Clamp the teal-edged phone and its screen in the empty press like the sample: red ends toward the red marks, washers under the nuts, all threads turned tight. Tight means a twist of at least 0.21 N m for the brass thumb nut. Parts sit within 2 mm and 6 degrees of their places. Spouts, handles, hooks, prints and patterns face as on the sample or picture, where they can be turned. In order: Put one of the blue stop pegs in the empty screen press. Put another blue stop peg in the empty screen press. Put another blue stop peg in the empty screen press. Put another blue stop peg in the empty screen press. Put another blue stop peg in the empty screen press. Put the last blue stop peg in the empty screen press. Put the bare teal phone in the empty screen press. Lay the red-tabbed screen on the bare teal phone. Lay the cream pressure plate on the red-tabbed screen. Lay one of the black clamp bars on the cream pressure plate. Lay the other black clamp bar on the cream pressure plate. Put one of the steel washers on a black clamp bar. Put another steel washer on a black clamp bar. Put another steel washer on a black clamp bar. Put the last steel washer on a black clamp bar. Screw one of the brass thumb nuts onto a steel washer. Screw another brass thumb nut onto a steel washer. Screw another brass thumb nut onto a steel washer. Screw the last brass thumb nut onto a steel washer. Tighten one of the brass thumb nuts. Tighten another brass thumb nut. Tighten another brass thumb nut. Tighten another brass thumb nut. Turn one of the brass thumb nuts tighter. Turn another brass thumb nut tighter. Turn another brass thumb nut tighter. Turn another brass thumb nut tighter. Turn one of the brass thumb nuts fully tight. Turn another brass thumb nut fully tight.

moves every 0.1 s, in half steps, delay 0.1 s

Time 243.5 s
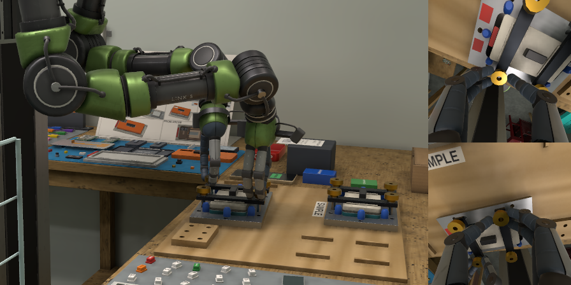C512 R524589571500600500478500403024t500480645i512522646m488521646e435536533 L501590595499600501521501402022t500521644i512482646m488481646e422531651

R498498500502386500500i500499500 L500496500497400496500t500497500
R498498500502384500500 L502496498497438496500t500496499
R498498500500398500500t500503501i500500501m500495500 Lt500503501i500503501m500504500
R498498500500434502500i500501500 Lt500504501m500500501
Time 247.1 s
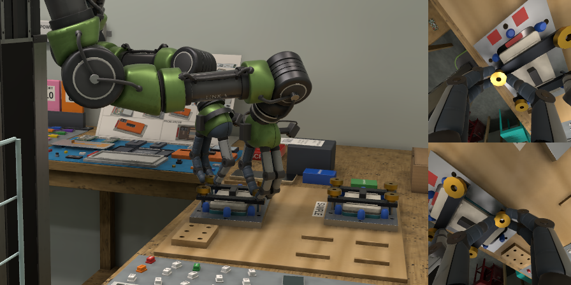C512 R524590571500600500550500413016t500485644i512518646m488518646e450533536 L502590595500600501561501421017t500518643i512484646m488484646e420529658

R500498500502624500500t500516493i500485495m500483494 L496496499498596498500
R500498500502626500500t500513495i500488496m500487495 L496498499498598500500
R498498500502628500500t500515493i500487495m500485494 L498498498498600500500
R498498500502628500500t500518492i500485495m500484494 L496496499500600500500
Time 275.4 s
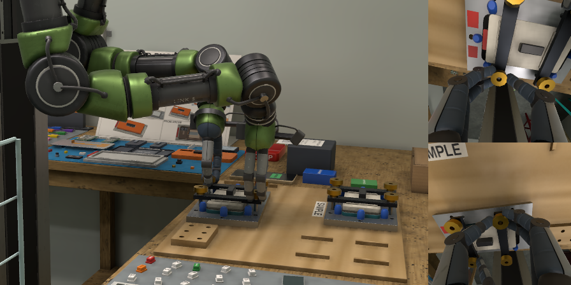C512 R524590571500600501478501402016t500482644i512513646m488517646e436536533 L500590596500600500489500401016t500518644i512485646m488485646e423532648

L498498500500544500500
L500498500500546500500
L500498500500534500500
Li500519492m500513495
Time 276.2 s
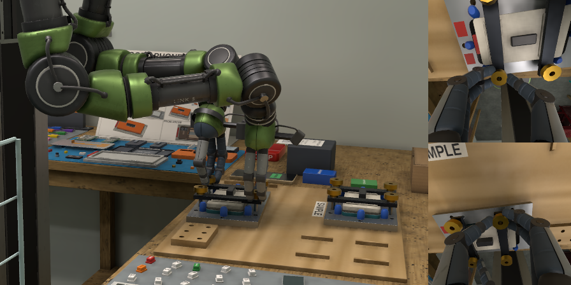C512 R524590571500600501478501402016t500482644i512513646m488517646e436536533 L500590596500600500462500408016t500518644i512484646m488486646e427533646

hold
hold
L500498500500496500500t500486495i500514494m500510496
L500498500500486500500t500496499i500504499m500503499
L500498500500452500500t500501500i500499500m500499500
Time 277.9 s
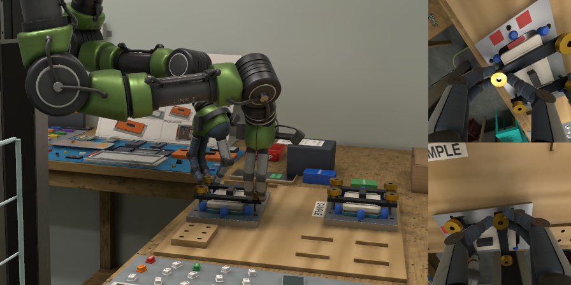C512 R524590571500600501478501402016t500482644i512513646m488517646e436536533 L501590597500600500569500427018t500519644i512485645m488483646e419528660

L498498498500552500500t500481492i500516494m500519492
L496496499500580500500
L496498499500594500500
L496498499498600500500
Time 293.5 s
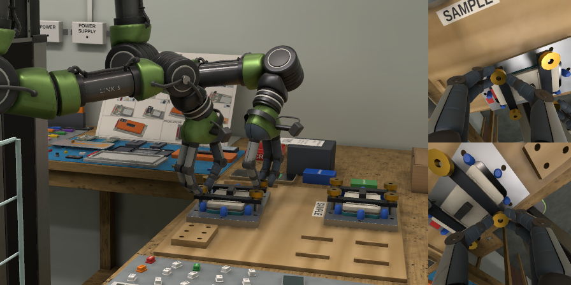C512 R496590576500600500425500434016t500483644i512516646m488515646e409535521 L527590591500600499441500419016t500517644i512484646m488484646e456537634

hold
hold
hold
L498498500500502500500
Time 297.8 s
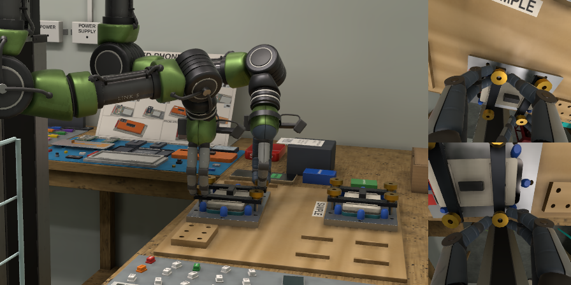C512 R496590576500600500493500400024t500479644i512520647m488518646e414536525 L527590591499600500504501400024t500521644i512480647m488480647e447537638

R498498500t500509498i500489496m500491497 L498498498498456498500i500505500
Rt500519493i500483493m500485494 Lt500496500i500501500m500501500
Rt500521491i500481492m500483493 Li500503499m500503499
Rt500519492i500480492m500483493 Lt500489495i500511496m500510496
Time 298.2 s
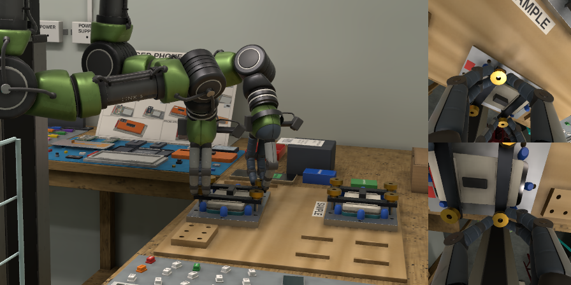C512 R496590576500600500499500400017t500482643i512517646m488515646e416536526 L527589591500600499530500405020t500519646i512482647m488482647e442536640

Rt500514495i500484494m500486495 Lt500481491i500518493m500518493
Rt500512496i500485495m500488496 Lt500478490i500521492m500520492
R498498500502502500500t500514494i500484494m500486495 L498498500500502500500t500479490i500520492
R498498500500526500500t500517493i500482493m500484494 L498498500500528500500m500519492
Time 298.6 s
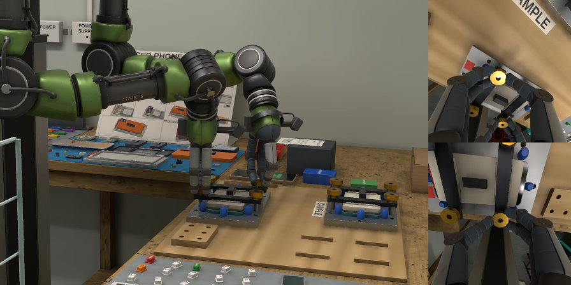C512 R496590576500600500499500400017t500482643i512517646m488515646e416536526 L527590591500600500530500405016t500517644i512483647m488483646e442536640

R500498500500556500500t500518492i500481492m500483493 L496498501500562500500
R500498500500580500500t500517493i500482493m500485494 L496498501500590500500t500483492i500516493m500515494
R500498500502592498500t500512496i500487495m500490496 L496498501500604500500t500483493i500516494
R500498500502596498500 L496498501500608500500t500481492i500518493m500516494
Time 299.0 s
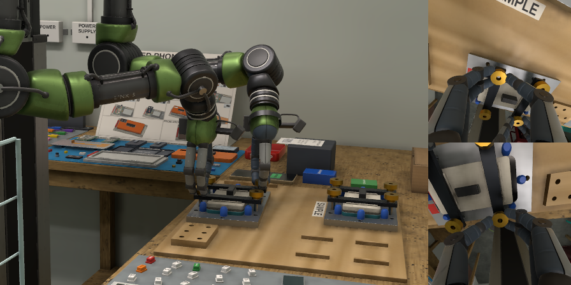C512 R496590576500600499474499403016t500482643i512516646m488514646e413536525 L527590591500600500503500400016t500517644i512484647m488484646e446537638

R500498500502594498500t500513495i500487495m500489496 L496498501500606500500t500478490i500519492m500517493
R500498502502570498500 L498498500498580500500
R500498502502540498500 L498498498498546502500
Rt500516493i500485494m500486494
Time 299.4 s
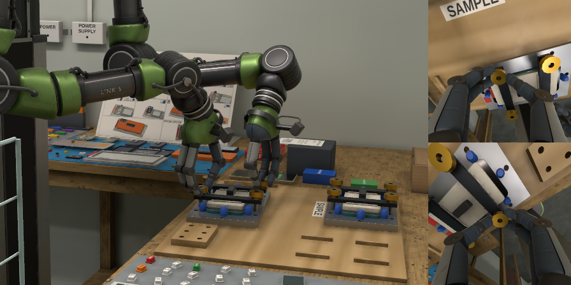C512 R496590576500600500430500429017t500482644i512516646m488515646e409535521 L527590591501600500447500415016t500517644i512484646m488485646e455537635

Rt500518492i500483493m500484493 L498496498500506500500
Rt500519492i500482493
hold
Rt500518492
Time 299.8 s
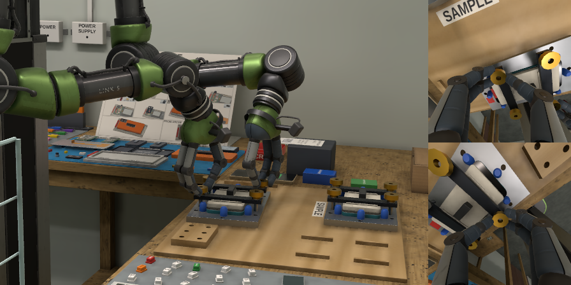C512 R496590576501600500425501434016t500482643i512516646m488515646e408535521 L527590591500600500440500420016t500517644i512484646m488485646e456537634

L498498500
hold
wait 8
Lt500483493i500516493m500514494
Lt500486495i500514495m500512496
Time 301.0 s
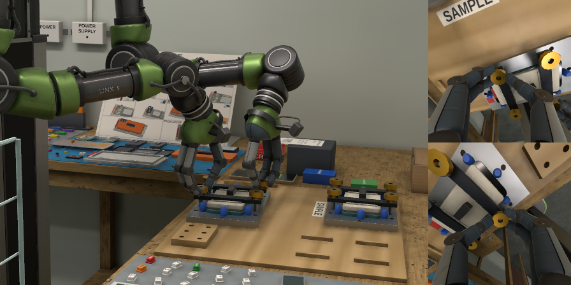C512 R496590576501600500425501434016t500482643i512516646m488515646e408535521 L527590591500600500440500420016t500517644i512484646m488484646e456537634

hold
Lt500484494i500515494m500513495
R500496500500498500500t500510496i500489496m500491496 L498498498500498500500t500491497i500509497m500508497
R500498500500494500500t500501500i500499500m500499500 L498498500500494500500t500499500i500501500m500501500
R498498500500474500500t500499500i500501500m500501500 L498498500500480500500t500501500i500499500m500499500
R498498500500438500500t500498500i500502500m500502500 L498498500500452500500t500503500i500498500m500498500
R496500501498402500500 L498500500500426500500t500503499i500497499m500497499
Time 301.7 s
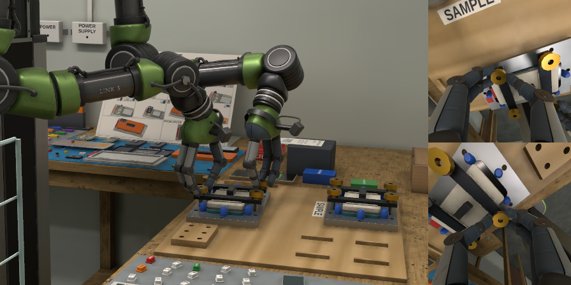C512 R496590576501600500427500431019t500481644i512518647m488516646e408535521 L527590591500600500444500417019t500519645i512482647m488483647e456537635

R496500501500378500500 L498500500500408500500
R496498503502378500500 L500498500500400500500
R498496502502414500500 L500498500500398498500i500499500m500499500
R498496502t500496502i500495500m500497501 L500498500500408498500t500498501i500504500m500503500
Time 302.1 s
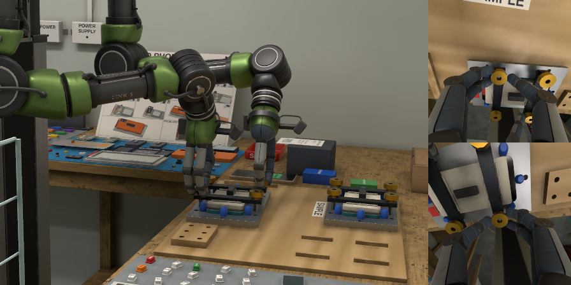C512 R496590576501600499479499402023t500479644i512519647m488518646e413536525 L527590591499600501488501401024t500522644i512480646m488480646e448537637

Rt500503500i500494498m500496499 L498498498498438498500
R498500500500496502500t500512496i500488495m500489496 L498498498498468498500
Rt500522491i500482493m500483493 Lt500497500i500499500m500499500
Ri500483493 Lt500496500
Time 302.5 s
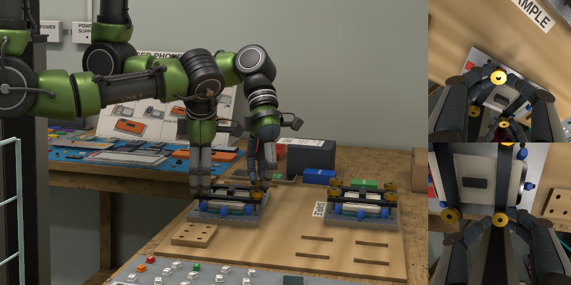C512 R496590576501600500499500400019t500480644i512517646m488516646e415536526 L527590591500600500529500404021t500520645i512481647m488482646e442536640

Rt500515494i500485495m500486495 Lt500498500
Rt500512496i500487496m500489496 Lt500495498i500507498m500505499
Lt500487494i500515495m500513496
Lt500479489i500521492m500519493
L498498500t500480490
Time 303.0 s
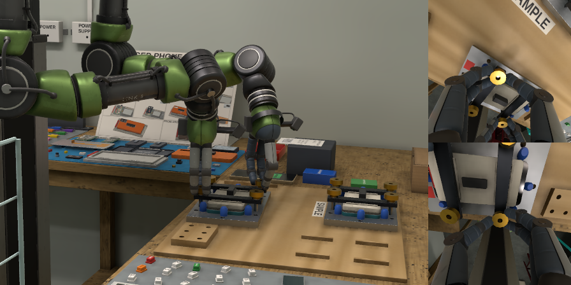C512 R496590576500600500499500400017t500481643i512516646m488515645e416536526 L527590591500600500530500405019t500518645i512481646m488482646e442536640

R498498502500510500500t500515494i500485494m500487495 L498498500500510500500t500481491i500519493m500515494
R498498500500538500500t500518492i500483493m500485494 L496498501500542500500t500480491i500520493m500516494
R498498500500566500500t500519492 L496498501500574500500i500519493
R500498500502586498500t500513495i500488495m500489496 L496498501500596500500t500485494i500515495m500511496
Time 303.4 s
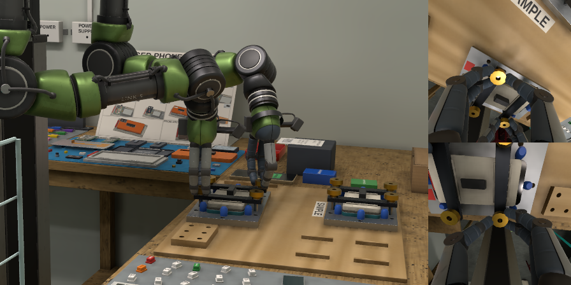C512 R496590576500600500492500400017t500482643i512516646m488514645e415536526 L527590591500600500523500403016t500517644i512483646m488484646e443536639

R500498500502592498500 L496496501500606500500t500484493i500516494m500512496
R500498500502594498500t500512496i500488496 L498498500500608500500t500481492i500518493m500514495
R500498500502586498500 L498498500498598500500t500480491i500519492m500515494
R500498500502560498500t500513495 L498496500498566500500t500481492i500518493m500514495
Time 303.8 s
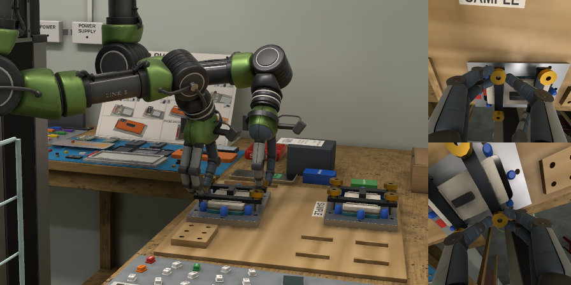C512 R496590576500600499444500417017t500481644i512516646m488514646e410535522 L527590591501600501466501406016t500517644i512483646m488484646e451537636

Rm500490496 L498496500498534502500t500480491i500519492m500515494
Rt500515495i500487495m500488496
Rt500517493i500485494m500486495 Lt500481492i500518493m500514495
Rt500519492i500483493m500484494 Lt500480491i500519492m500515494
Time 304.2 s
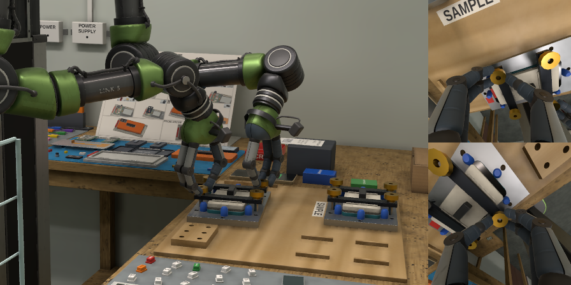C512 R496590576501600500425501434017t500481644i512516646m488515646e408535521 L527590591500600500441500419016t500517644i512483646m488484646e456537634

R498498500m500484493
hold
hold
hold
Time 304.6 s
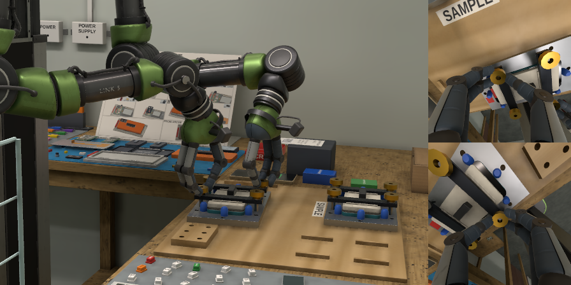C512 R497590576501600500425501434016t500482644i512516646m488514646e408535521 L527590591500600500441500420016t500517644i512483646m488484646e456537634

Rt500515494i500486494m500488495
Rt500512495i500488495m500490496
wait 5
Lt500486495i500515494m500511496
Lt500485494i500516494m500512495
Lt500487495i500514494m500510496
Rt500509497i500491497m500492497 L498498498t500489496i500511496m500508497
R500498500500496500500t500503499i500497499m500497499 L498498498500496500500t500496499i500504499m500503499
R500498500500486500500t500499500i500501500m500501500 L498498500500488498500t500501500i500499500m500499500
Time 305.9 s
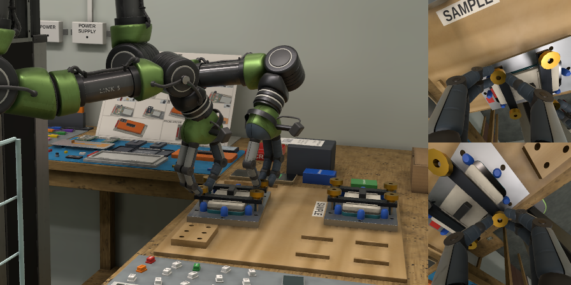C512 R496590576501600500425501434017t500481644i512516646m488515646e408535521 L527590591500600500441500420017t500517644i512483646m488484646e456537634

R498498500500454500500t500498500i500502500m500502500 L500498500500464498500t500502500i500498500m500498500
R498500500500416500500t500498500 L500498500500436500500t500503500i500498500m500498500
R496500501500386500500 L500498500500414500500
R498500502500374500500 L500498500500402500500
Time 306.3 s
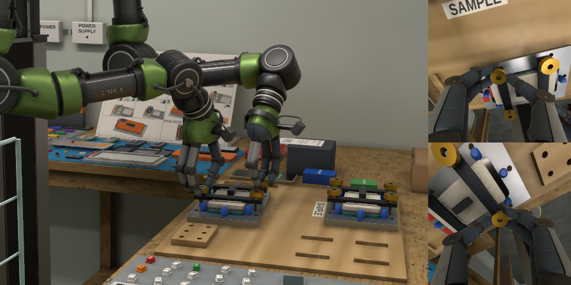C512 R496590576500600499441500419022t500479644i512518646m488517646e409535522 L527590591500600500455500410022t500520645i512480647m488481646e454537635

R499498504502400500500 L500500500500398500500
R501496504502442500500t500499501i500498500m500499500 L500498500500400498500t500500501i500503500m500502501
R498498502502476500500t500502502i500499500m500497501 L498498498498424498500t500497501i500505500m500499500
R498498500i500499500m500501501 Li500505500
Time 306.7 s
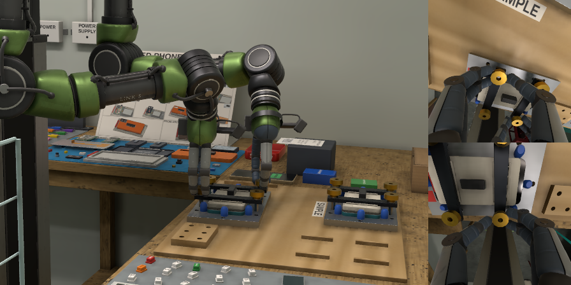C512 R496590576500600500496500400024t500478644i512520647m488517646e415536526 L528590591499600501511501401024t500521645i512480647m488480646e445536638

Rt500503501m500501500 Lt500495500i500501500m500499500
Rt500505500 Lt500497499i500504499m500503500
Rt500507497i500494498m500493498 Lt500489495i500511496m500511497
Rt500515493i500487495m500486495 Lt500481491i500519493m500517494
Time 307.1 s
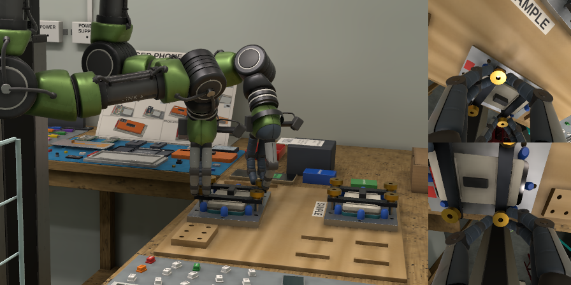C512 R496590576500600500499500400021t500481646i512520647m488518647e416536526 L528589591500600499530499405021t500519646i512481647m488480647e442536640

Rt500522489i500480492m500479492 Lt500485493i500516494m500513495
L498498500t500483492i500517493m500513495
R498498500500512500500 L496498501502528500500t500481491i500518492m500515494
R498498500500526500500 L496498501502562500500t500479490i500520492m500516494
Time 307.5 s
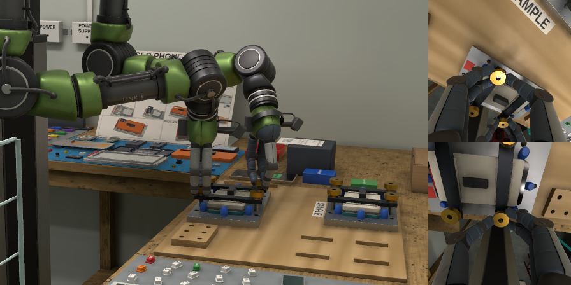C512 R496590576500600500499500400016t500483644i512517646m488516646e416536526 L528590591500600500529500404017t500517644i512483647m488483646e442536640

R498498500500538500500 L496498501500590500500t500481492i500517493m500514495
R498498500500542500500 L496498501498602500500t500479490i500519492m500515494
R500498500500544498500 L498496500498606500500
R500498500500542498500 L498496500500606500500
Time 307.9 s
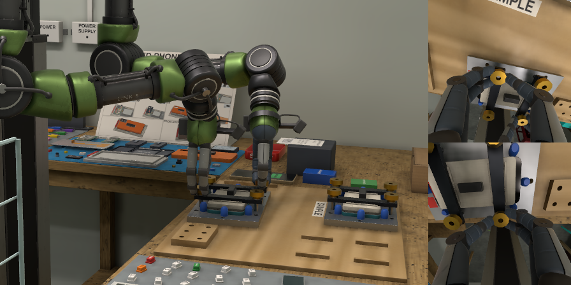C512 R496590576500600500481500402016t500483644i512517646m488515646e414536525 L527590591500600500488500401016t500517644i512483646m488484646e448537637

R498498500502532498500 L498496500500580500500
L498496500500548502500
hold
R498498500500502500500
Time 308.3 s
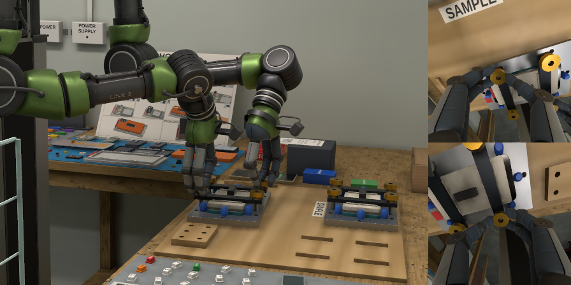C512 R496590576501600500462500407016t500483644i512517646m488515646e411536524 L527590591500600500443500418016t500517644i512483646m488484646e456537635

hold
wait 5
L500496500
hold
hold
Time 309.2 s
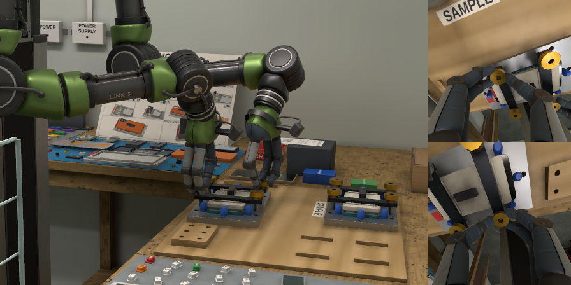C512 R497590576500600500462500408016t500483644i512517646m488515646e411536524 L527590591500600500440500420016t500517644i512483646m488484646e456537634

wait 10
Rm500481492
Rt500516493i500487495m500485494 Lt500485494i500515494m500511496
R498498498500496500500t500505498i500496499m500495498 L498496500500496498500t500495498i500505498m500504499
R498498498500488500500t500499500i500501500m500501500 L498496500500488498500t500501500i500499500m500499500
R496498501500456500500t500498500i500502500m500502500 L498496500500460500500t500502500i500498500m500498500
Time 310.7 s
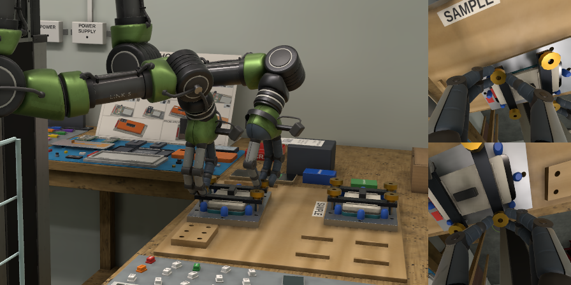C512 R497590576500600500463500407018t500482644i512517646m488515646e411536524 L527590591500600500441500419017t500518644i512483646m488484646e456537634

R496498501500428500500t500498500i500503500m500504500 L500496500500430500500t500502500i500497500m500497500
R498498500500432500500m500503500 L500498500498408500500
L498500500498400500500
L498500500500398498500
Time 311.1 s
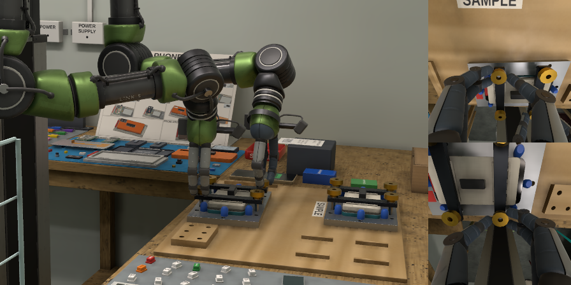C512 R496590576500600500492500400023t500479645i512520646m488518646e415536526 L528589591500600501470500405023t500521645i512480647m488481646e451537636

R498500500500496500500t500502500i500497500m500497500 L498498500500402498500t500502501i500504500m500503501
Rt500503501i500496501m500496501 L498496498500430498500i500505500m500504500
L500498498498462498500m500504500
Rt500502499i500498499m500497499 Lt500497499i500503499m500503499
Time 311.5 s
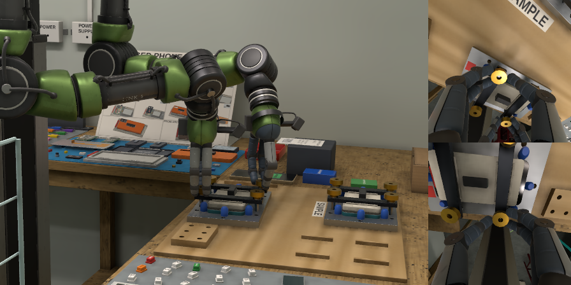C512 R496590576500600500499500400022t500480645i512519647m488518647e416536526 L528589591500600500527500404023t500522645i512482647m488483647e443536639

Rt500511495i500491496m500491496 Lt500487495i500509496m500509496
R498500500t500520491i500484493m500484493 Lt500479491i500516493m500516493
Rt500522490i500482493m500482492 Lt500478490i500518492m500518492
Rt500522490i500482493m500482492
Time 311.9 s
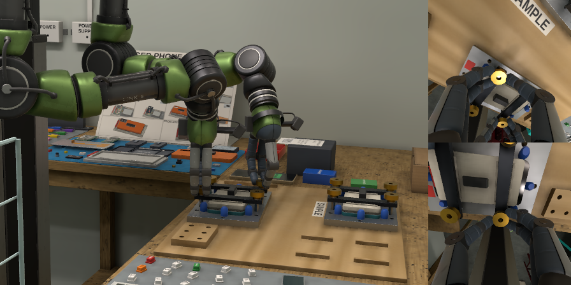C512 R496590576500600500499500400019t500482644i512518646m488517646e416536526 L528590591500600500530500405018t500519644i512483646m488484646e442536640

R498498500500506500500m500482493 L498496500500506500500m500517493
R500498500500532500500 L496496501500534500500
R500498500500560500500t500515494i500486495m500487495 L496498501500568500500
R500498500502582500500t500516493m500486495 L496498501500594500500
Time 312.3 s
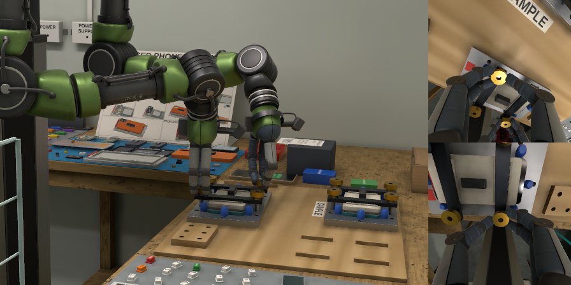C512 R496590576500600500489500401018t500482644i512517646m488516646e415536526 L528590591500600500520500402016t500518644i512484646m488485645e443536639

R498498498502592498500t500519492i500485494m500484494 L496496501500604500500
R498498498502596498500t500521491i500484494m500482493 L498496500500608500500
R496498501502592498500i500486494 L496496501500604500500
R496498501502566500500i500488495m500481492 L498496500498574500500i500518493m500514494
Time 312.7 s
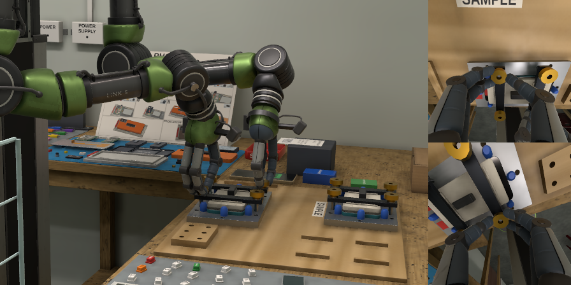C512 R497590576500600500442500419016t500482644i512513645m488517646e410536523 L527590591500600500463500407016t500518644i512483646m488487645e451537636

R494498501502538500500t500522490 L500496500498542500500
Rt500521490i500492496m500478491 Li500520492m500510496
L502496500500506500500
hold
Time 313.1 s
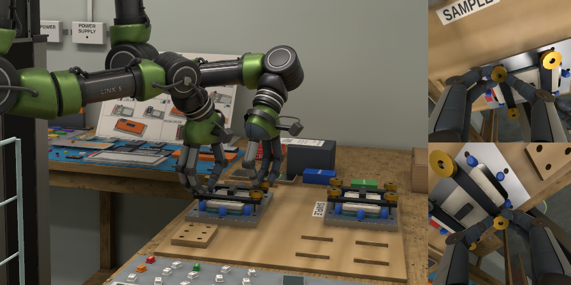C512 R497590576501600500425501434015t500483644i512511644m488518647e409535521 L527590591500600500441500419014t500517643i512482646m488490644e456537635

L502496500i500521492m500508497
hold
hold
R492498503498496500500t500511496i500497499m500488496 L502496498500496500500t500490496i500511496m500504498
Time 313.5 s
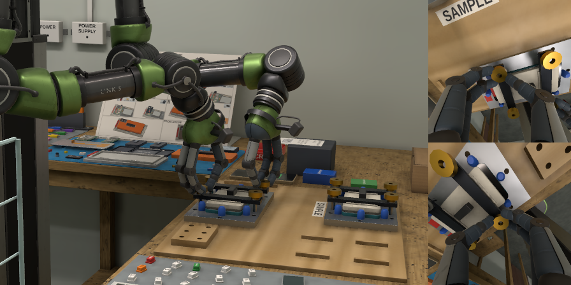C512 R497590576501600501425501434014t500483644i512510644m488518647e409535521 L527590591500600500440500420014t500517643i512482646m488490645e456537634

R492498503498486500500t500501500i500501500m500499500 L503496495500488500500t500499500i500500501m500500499
R492498503498452500500t500499500i500502500m500501500 L503496495500462500500t500501500i500499500m500498500
R492498503498416500500t500498500i500502500m500503500 L504498497500434498500t500502500i500498500m500498500
R492500503500386500500t500497500i500503500m500504500 L504498499500412498500
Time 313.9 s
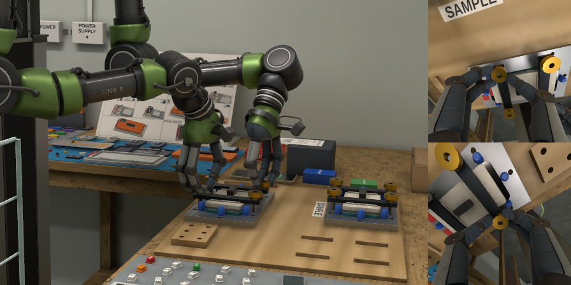C512 R497590576501600499435500424019t500480645i512513645m488519647e409535521 L527589591499600500450500413018t500520644i512481647m488488645e456537635

R492500503500372502500t500499499i500503500m500504500 L502498500500402498500
R496498503502398500500i500503500 L502498500500398500500
R498498502502440500500t500499501i500501502m500497500 L502498500500398500500t500503501i500502500m500497501
Rt500498501i500503502m500494500 L500498500500424498500i500504500
